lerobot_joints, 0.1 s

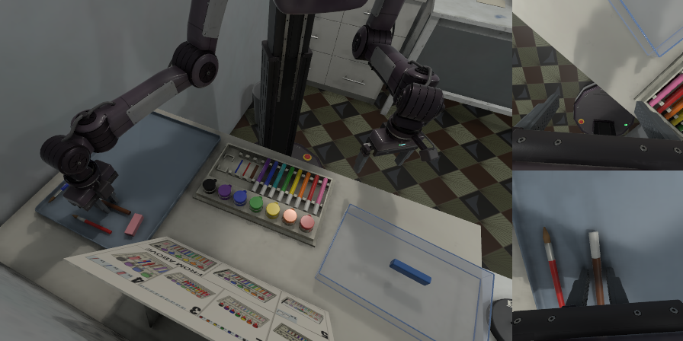R joints 12 18 53 67 -13 -88 -98, 362 -618 18, 0 0 -100, -82 57 0, 24. L joints 1 -7 -12 103 -22 -106 33, 433 95 98, 0 0 -100, 0 -100 0, 110. Torso joints 828. Base. Camera 780 -326 670, -56 14 -82, 22 98 2
{"right_j1.pos": 12.5, "right_j2.pos": 17.6, "right_j3.pos": 53.4, "right_j4.pos": 67.3, "right_j5.pos": -12.5, "right_j6.pos": -88.5, "right_j7.pos": -98.4, "right_grip.pos": 22, "left_j1.pos": 1.0, "left_j2.pos": -6.5, "left_j3.pos": -11.5, "left_j4.pos": 103.0, "left_j5.pos": -22.3, "left_j6.pos": -106.4, "left_j7.pos": 33.2, "left_grip.pos": 100, "t1.pos": 828.1, "forward.pos": 0.0, "left.pos": 0.0, "turn_left.pos": 0.0}

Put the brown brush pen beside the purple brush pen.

{"right_j1.pos": 12.4, "right_j2.pos": 17.5, "right_j3.pos": 53.4, "right_j4.pos": 67.5, "right_j5.pos": -12.5, "right_j6.pos": -88.5, "right_j7.pos": -98.4, "right_grip.pos": 0, "left_j1.pos": 1.0, "left_j2.pos": -6.5, "left_j3.pos": -11.6, "left_j4.pos": 103.0, "left_j5.pos": -22.3, "left_j6.pos": -106.4, "left_j7.pos": 33.2, "left_grip.pos": 100, "t1.pos": 828.1, "forward.pos": 0.0, "left.pos": 0.2, "turn_left.pos": 0.0}
